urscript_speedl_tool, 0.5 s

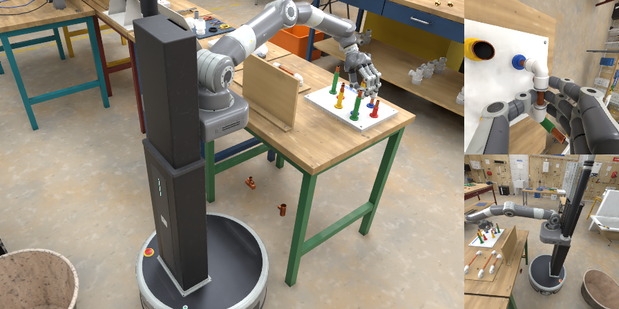R 598 825 1515, 39 75 -53, 44 -66 -61, 9, tips 0 -19 175, 30 19 178, 0 14 178, -30 20 178. Base. Camera 936, 1 62 79, 100 -2 0

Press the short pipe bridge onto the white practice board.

speedl(in_tool([0.000, -0.009, 0.011, 0.00, 0.00, 0.00]), a=5)
rq_move(255)
set_thumb([0.000, -0.001, 0.002])
set_index([0.000, -0.003, 0.000])
set_middle([0.000, 0.000, 0.000])
set_ring([0.000, -0.004, 0.000])
set_base([0.000, 0.000, 0.000])
